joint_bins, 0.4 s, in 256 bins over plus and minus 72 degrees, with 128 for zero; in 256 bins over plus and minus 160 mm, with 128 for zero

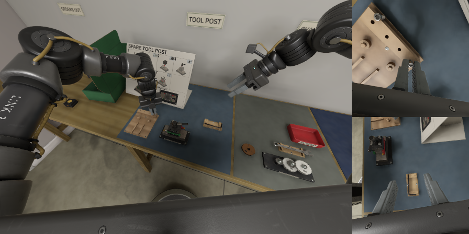R joints 111 60 -94 113 -64 25 81, 506 -269 244, 17 55 -82, 96 -29 0, 50. L joints 103 5 -122 80 -62 18 -1, 578 90 45, 0 0 -100, 22 -97 0, 9. Torso joints 731. Base. Head -4 51. Camera 126 -6 558, 62 -5 -78, -8 -100 0

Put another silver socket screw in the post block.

128 128 128 128 128 128 128 116 134 133 131 138 125 128 130 1 128 128 128 128 128 128
